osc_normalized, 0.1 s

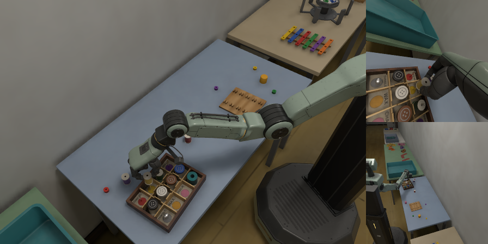R 846 -175 117, 0 0 -100, 98 -22 0, 13, tips 19 33 149, 21 75 150, 8 54 76, -13 51 67. Base. Camera 916 355 1025, -25 -59 -77, -90 43 -4

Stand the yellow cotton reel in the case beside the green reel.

[-0.001, -0.006, -0.018, 0.000, 0.000, 0.000, 1.00, 0.000, 0.000, 0.000, 0.000, 0.000, 0.000, 0.000, 0.000, 0.000, 0.000, 0.000, 0.000, 0.000, 0.000, 0.000]
